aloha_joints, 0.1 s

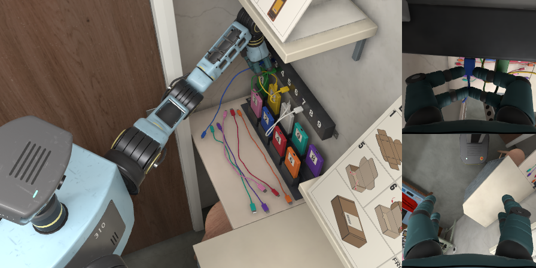R joints 150 29 -103 96 144 -103 -23, 329 -83 565, 0 0 -100, 0 100 0, 112, tips 19 -66 131, 19 66 131, -19 66 131, -19 -66 131. L joints -23 63 82 61 34 -108 74, 138 793 289, 7 15 -99, 79 -61 -4, 9, tips 19 12 108, 19 -13 109, -19 -7 105, -19 5 106. Torso joints 850. Base. Camera 502 -125 1240, -34 50 -80, 87 49 -6
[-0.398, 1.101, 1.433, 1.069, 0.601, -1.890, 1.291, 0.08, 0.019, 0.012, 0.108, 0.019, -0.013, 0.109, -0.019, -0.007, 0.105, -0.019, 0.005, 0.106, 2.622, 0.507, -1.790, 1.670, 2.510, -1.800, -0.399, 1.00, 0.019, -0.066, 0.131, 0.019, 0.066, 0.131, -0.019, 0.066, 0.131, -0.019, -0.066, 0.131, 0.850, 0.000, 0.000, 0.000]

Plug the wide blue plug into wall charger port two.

[-0.381, 1.123, 1.410, 1.019, 0.610, -1.839, 1.287, 0.00, 0.019, -0.001, 0.098, 0.019, 0.008, 0.091, -0.019, 0.005, 0.094, -0.019, -0.007, 0.094, 2.618, 0.494, -1.790, 1.660, 2.509, -1.799, -0.399, 1.00, 0.019, -0.066, 0.131, 0.019, 0.066, 0.131, -0.019, 0.066, 0.131, -0.019, -0.066, 0.131, 0.850, 0.000, 0.000, 0.000]
